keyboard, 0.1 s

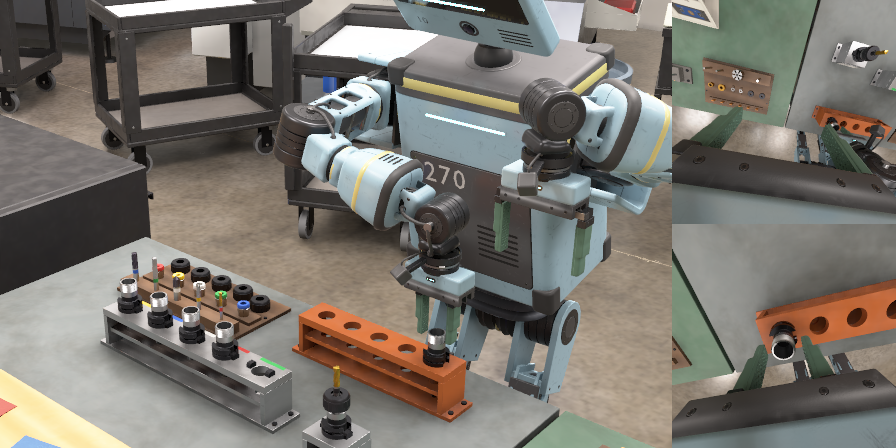R 175 879 1561, 0 100 1, -76 0 65, 48. L 284 620 1319, 0 100 0, -76 0 65, 110. Base. Camera 1021, 0 40 92, 100 0 0

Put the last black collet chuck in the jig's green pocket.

R> f3
